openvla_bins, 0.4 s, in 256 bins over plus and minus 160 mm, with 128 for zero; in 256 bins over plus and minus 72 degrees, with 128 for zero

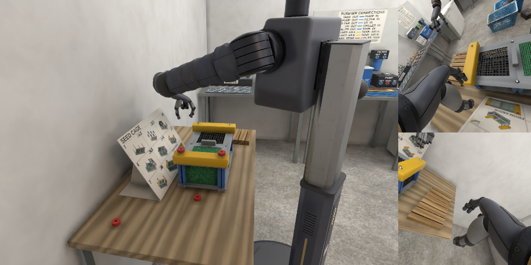R 403 -200 1439, -23 84 50, -88 -40 26, 75, tips 14 2 125, 24 91 126, 7 92 125, -9 40 66, -21 39 59. L -73 -87 1264, 4 92 39, -92 18 -34, 50, tips 15 -14 124, 23 -79 125, 7 -80 125, -10 -40 66, -21 -39 60. Base. Camera 647, -3 -92 -40

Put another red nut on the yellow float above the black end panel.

128 134 130 128 128 128 199 128 128 128 128 128 128 128 128 128 128 128 128 128 128 128 128 133 130 128 128 128 135 128 128 128 128 128 128 128 128 128 128 128 128 128 128 128 128 128 128
